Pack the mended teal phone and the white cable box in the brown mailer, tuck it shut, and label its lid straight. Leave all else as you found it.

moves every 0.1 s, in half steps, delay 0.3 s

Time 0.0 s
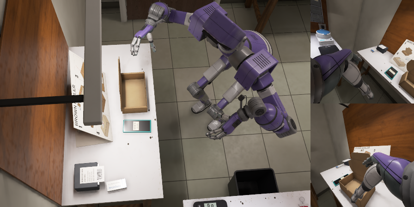C564 R501849496510566426415467459096t515488623i521606624m504606625r487607622e534884588 L583854397432567530537496593096t515512623i521394624m504394625r487393622e679874401

hold
R500496500 L500496500
R501484502e505474514 L501484502e504482502
R501468502e508450521 L501468502e507464502
R501454502e508438521 L501454502498500501500e508450501
R500444500498500501500e501430519 L500446500e509440498
R500448500e501436514 L500448500e506442498
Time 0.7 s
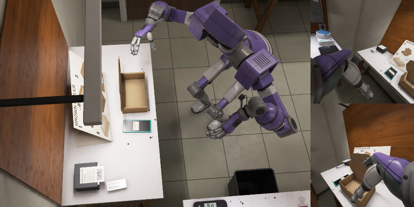C564 R501847496510566426415467459096t515488623i521606624m504606625r487607622e534882589 L583852397432567530537496593096t515512623i521394624m504394625r487393622e679873401

R500454500e503444510 L500454500e504448499
R500456500e502446509 L500456500e504452499
R500460500e502452506 L499460498e504456502
R500460500e502450506 L499458498e504454502
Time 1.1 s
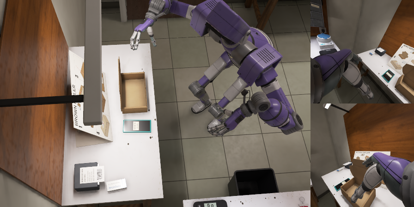C564 R501836496510566425415466459096t515488623i521606624m504606625r487607622e535868593 L583841397432567530537496593096t515512623i521394624m504394625r487393622e681861401

R500458500e503448508 L500458500e504454502
R500458500e502448509 L500458500e504454502
R500460500e502448506 L500458500e504454502
R499466498502500499500e505452506 L499466498e504460502
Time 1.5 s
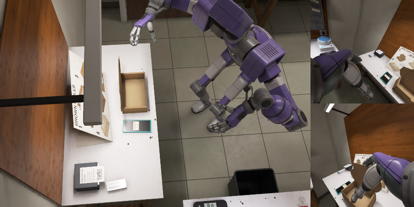C564 R501826496510566425415466459096t515488623i521606624m504606625r487607622e536854595 L583831397432567530537496593096t515512623i521394624m504394625r487393622e682849401

R499476498e506462505 L499476498e502470506
Re506478505 L499490498502500499500
L500500500
hold
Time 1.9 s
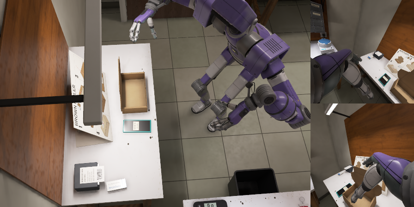C564 R501819496510566426415467459096t515488623i521606624m504606625r487607622e536846596 L583824397432567530537496593096t515512623i521394624m504394625r487393622e682842401

R500498500
hold
hold
B502503493
B505509482
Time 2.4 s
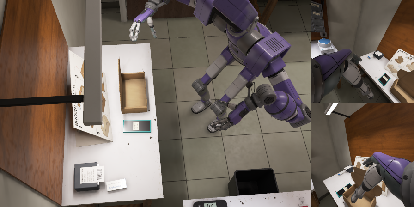C564 R501819496510566426415467459096t515488623i521606624m504606625r487607622e537844597 L583824397432567531537495593096t515512623i521394624m504394625r487393622e683840402

B509516468
B513522455
B516527444
B519531435
R499500498 B520533431
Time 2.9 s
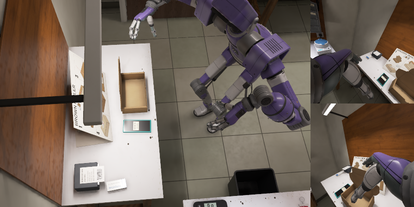C564 R501819499507566425413467463096t515488623i521606624m504606625r487607622e541844597 L578823396434567534542496591096t515512623i521394624m504394625r487393622e678840396

B522535427
B522536425
B522534428
B520532432
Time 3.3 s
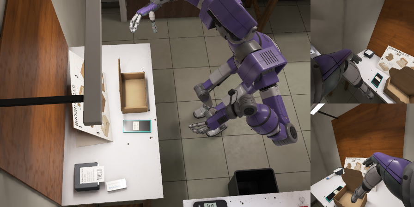C564 R501819507494566425408467478096t515488623i521606624m504606625r487607622e558844598 L558824393441567545557495582096t515512623i521394624m504394625r487393622e657840375

B518528440
B515524448
B511519460
B507513472
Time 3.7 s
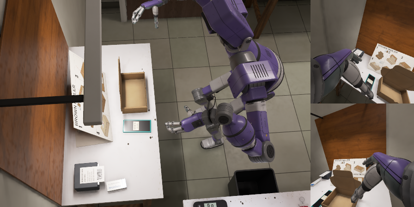C564 R503819519477566429406467500096t515488623i521606624m504606625r487607622e581844593 L532824394453567557574495567096t515512623i521394624m504394625r487393622e621840353

B504507486
hold
hold
hold
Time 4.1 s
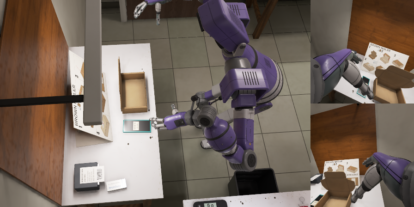C564 R504819524469566431406467510096t515488623i521606624m504606625r487607622e588844591 L521824397459567562581495559096t515512623i521394624m504394625r487393622e609840348

hold
hold
hold
hold
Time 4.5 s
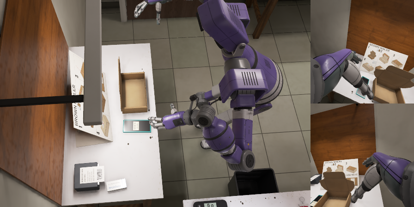C564 R504819524469566432406467510096t515488623i521606624m504606625r487607622e589844591 L521824397459567562581495558096t515512623i521394624m504394625r487393622e608840348

hold
Li501500500r500513502
Li502500500m501500500r501546492
Lm502500500r502562468
Li502500500r502551450
Lr502524456
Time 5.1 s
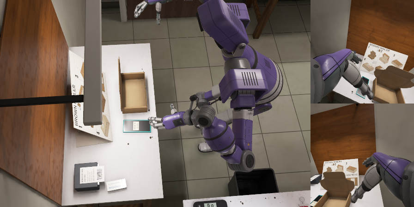C564 R504819524469566432406467510096t515488623i521606624m504606625r487607622e589844591 L521824397459567562581495558096t515512623i522395624m504394625r487400623e608840348

hold
hold
Lr500499495
R500500497497500500500 Lr500499496
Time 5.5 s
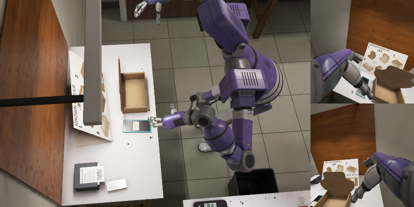C564 R504819524469566432406467510096t515488623i521606624m504606625r487607622e589844591 L521824397459567562581495558096t515512623i524395624m506394625r490461574e608840348

R503498488485496496500
R506496471467492489500e501514494
R511492457444490481500e504520492
R514482448422486471500e505532486
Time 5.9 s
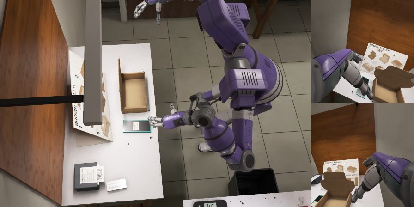C564 R504819524469565430406467511096t515488623i521606624m504606625r487607622e589844591 L521824397459567562581495558096t515512623i524395624m506394625r490460567e608840348

R515470449403484462500e503544480
R512458462385482451500e505550474
R505452479367478437500e509558468
R492450509355476428500e511560465
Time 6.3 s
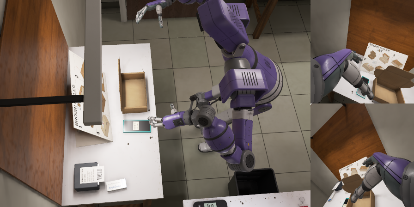C564 R507815514485532406401489512096t515488623i521606624m504606625r487607622e589849589 L521823397459567562581495558096t515512623i524395624m506394625r490460566e608840348

R471466541345474418500e515564459
R452496570338474411500e518564454
R435536587334474406500
R426584592334474406500
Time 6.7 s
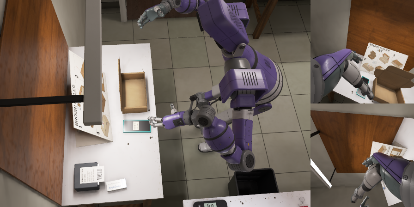C564 R508801512493443418409537482096t515488623i521606624m504606625r487607622e591860583 L521824397459567562581495558096t515512623i524395624m506394625r490460566e608840348

R426628582335476407500
R437666556341480411500
R454690529348484415500
R476692498366490422500e526534454
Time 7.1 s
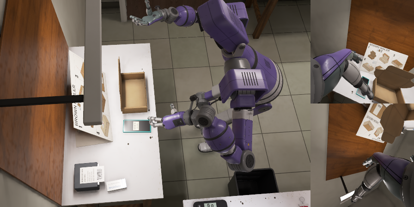C564 R492811533445417509446528421096t515488623i521606624m504606625r487607622e595872573 L521824397459567562581495558096t515512623i524395624m506394625r490460566e608840348

R495682476381494429500e523524463
R510656463399498437500e519518469
R518622457422500448500e514516472
R519590461443502460500e510512480
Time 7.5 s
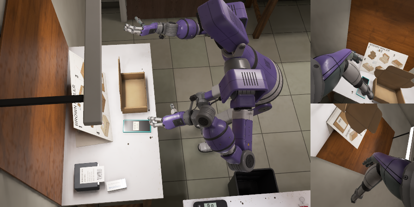C564 R482853539413500550453466418096t515488623i521606624m504606625r487607622e601882561 L521824397459567562581495558096t515512623i524395624m506394625r490460566e608840348

R514554475466502478500e506506488
R507524490485502489500e502502496
hold
hold
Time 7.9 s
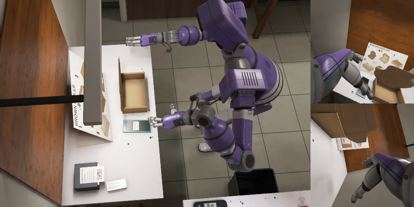C564 R486878530423552537438448441096t515488623i521606624m504606625r487607622e604886555 L521824397459567562581495558096t515512623i524395624m506394625r490460566e608840348

hold
hold
hold
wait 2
R502492496492498496500t500501500i500499500r500498500 L496508501497508502500t500499500i500501500m500501500
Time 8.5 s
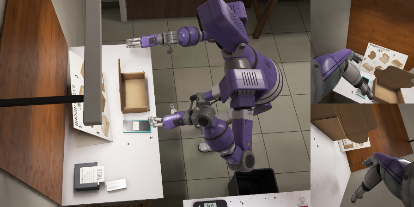C564 R487880530424555535436448444096t515488623i521606624m504606625r487607622e604886555 L521824397459567562581495558096t515512623i524395624m506394625r490460566e608840348

R506486491483496490500t500507502i500496501m500498500r500495500 L491518504494518505500m501500500
R511480487477494485500t500502501i500499501r500498500 L485526506488528507500t500498500m500502500
R514476485471494481500t500507502i500495501m500499500r500495500 L482532509486532508500t500499501i500501501
R514474482469494481500t500515502i500490502m500497500 L482532509486534508500
R514474482467494479500t500504500i500496500m500495500r500495500 L482534509486534508500t500499501m500501500
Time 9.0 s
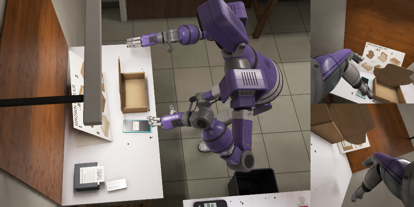C564 R488878528427561529434447447096t515491624i521603625m504605625r488603622e603885557 L520826398463568563586499551096t515511623i524396624m506394625r490460566e608842349

R514476482467494479500t500500499m500495500r500496500 L480532507485534511500
R513476483467494479500t500497498i500504497m500495500r500495500 L482534509485536511500m500501500
R513476483469494481500t500502499i500499498m500495500r500495500 L482534509484536509500
R513476483469492481500t500504500m500495500r500495500 L482534509484536509500t500499500
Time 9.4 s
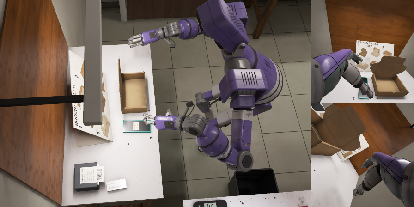C564 R491874524436576511429446456081t515501626i521593628m504601625r488599622e599882562 L516833399475573563596509528096t515510624i524397625m506396625r490460566e607845350

R513476483467492479500t500505500i500499499m500495500r500495500 L482532509484534509500i500501500m500501500
R514476485467494479500t500506500i500497500m500495500r500495500 L483532510485534511500t500499500
R513478483467494479500i500496500m500495500r500495500 L482532509485534511500i500501500m500501500
R513478483469494481500t500505500i500496500m500495500r500495500 L482534509486534508500i500501500m500502500
